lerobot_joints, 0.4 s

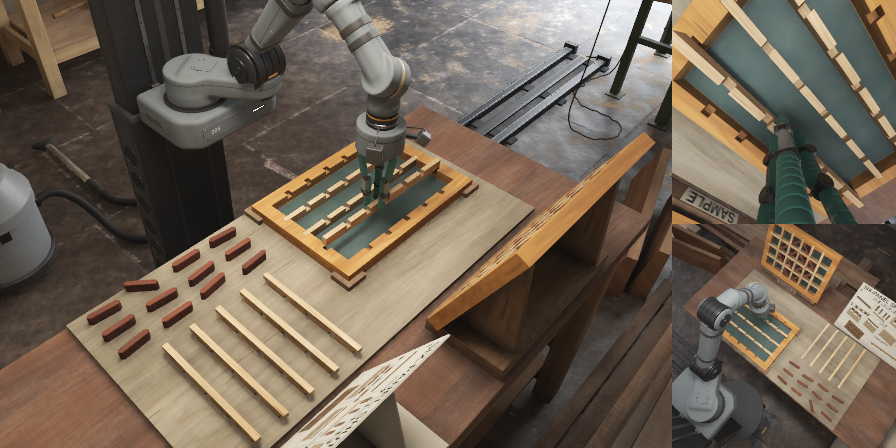R joints -34 31 28 106 -16 53 81, 548 100 74, 0 -3 -100, -100 0 0, 20. Torso joints 653. Base. Camera 1186 -688 963, -50 52 -69, 72 70 1
{"j1.pos": -34.1, "j2.pos": 30.9, "j3.pos": 28.0, "j4.pos": 106.3, "j5.pos": -16.2, "j6.pos": 53.3, "j7.pos": 80.7, "grip.pos": 16, "t1.pos": 652.7, "forward.pos": 0.0, "left.pos": 0.0, "turn_left.pos": 0.0}

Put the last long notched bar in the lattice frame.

{"j1.pos": -34.3, "j2.pos": 31.4, "j3.pos": 28.4, "j4.pos": 107.3, "j5.pos": -15.2, "j6.pos": 51.1, "j7.pos": 80.8, "grip.pos": 11, "t1.pos": 652.7, "forward.pos": 0.0, "left.pos": 0.0, "turn_left.pos": 0.0}
